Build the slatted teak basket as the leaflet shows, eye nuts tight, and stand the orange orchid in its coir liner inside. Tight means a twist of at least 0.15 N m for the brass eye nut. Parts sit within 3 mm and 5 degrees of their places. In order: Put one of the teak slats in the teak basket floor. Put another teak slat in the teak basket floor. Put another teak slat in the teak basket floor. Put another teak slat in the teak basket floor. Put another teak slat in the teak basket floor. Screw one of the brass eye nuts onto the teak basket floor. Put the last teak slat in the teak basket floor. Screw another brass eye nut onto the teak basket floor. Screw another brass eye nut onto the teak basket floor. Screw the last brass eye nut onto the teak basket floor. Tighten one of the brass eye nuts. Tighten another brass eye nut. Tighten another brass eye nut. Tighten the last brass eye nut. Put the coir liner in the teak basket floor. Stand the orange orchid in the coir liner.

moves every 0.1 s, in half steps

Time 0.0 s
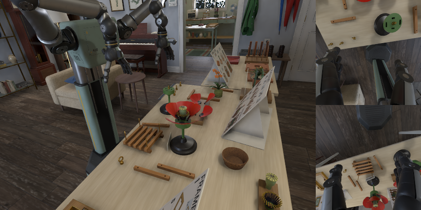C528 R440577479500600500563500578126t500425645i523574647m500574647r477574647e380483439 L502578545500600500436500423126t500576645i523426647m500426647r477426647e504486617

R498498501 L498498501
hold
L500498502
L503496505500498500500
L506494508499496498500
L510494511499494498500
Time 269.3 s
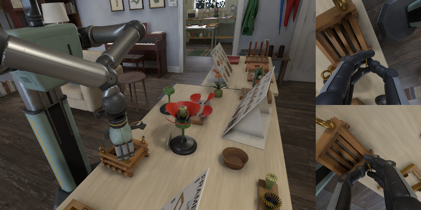C528 R457626382500600499535499406000t500495644i523499645m500509648r477502645e399512357 L445625424500600500451501587000t500503643i523506641m500490647r477503642e468525488

R501498502500566500500m500489495 L503496503500604500500i500502500m500517493e495472495
R503498503500580500500t500509495i500498499r500498499 L504496501500608502500
R503498503500588500500t500510495i500498499 L504498501500606500500i500501500e490470489
R502498500500590500500t500510495m500487495r500498499 L504500501500606500500
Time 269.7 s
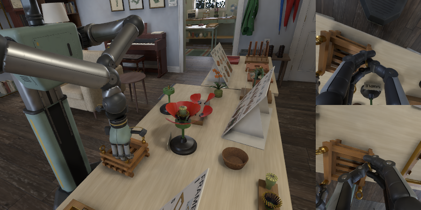C528 R458626382500600499479499402000t500495643i523497644m500509648r477500644e398516355 L446624424500600499527501596000t500502643i523507641m500490647r477505641e467519487

R502496500500592500500t500511494i500498499 L504498499500606500500
R500496500500592500500m500486494r500498499 L502498499502606500500e485472484
R500498500500582500500t500512494m500485494 L500498498500596498500
R500496500500568498500t500512493i500498499m500484493r500498499 L500498498500582498500
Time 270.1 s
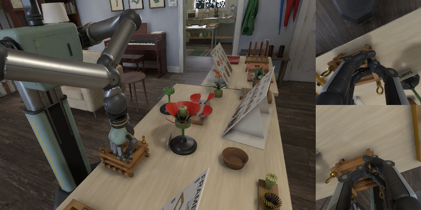C528 R459626381500600499424499435000t500496643i523496643m500510648r477498643e398521353 L446624424500600499586501551000t500502643i523507641m500490647r477505641e464513485

R501496502500548498500 L500498500500556500500
Rt500514492i500498499m500483492r500498499 L498498500500526500500m500518493
hold
Rt500515492i500498499m500482492r500498500
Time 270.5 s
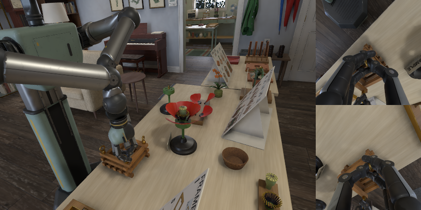C528 R459626381501600499412500453000t500497643i523494642m500510648r477497642e397522353 L447624424499600499596501528000t500502643i523507641m500490647r477505641e463511484

Rt500515491i500498499m500481491
R499496504502506500500t500515491i500498499m500480491r500498499 L498498501500506498500e492494490
R499498504502518500500t500516490i500498499m500479491r500497499 L498498500500518498500
R499498504500534498500 L496498499500534500500t500482489
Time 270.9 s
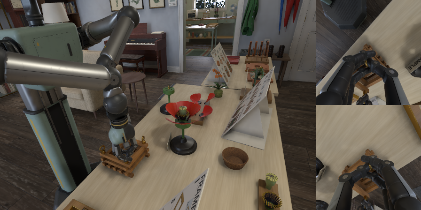C528 R459626381500600499409499459000t500497643i523492641m500510648r477495642e397523353 L447624423500600499598501522000t500502643i523507641m500490647r477505641e462510483

R499498504500554498500t500517489i500498499m500478490r500498499 L496500499500554500500
R500498502502574499500 L499500498500574498500
R498498500502590499500e497516495 L497498495500592498500e476474478
R498498500500600498500e500500500 L495498495500600498500
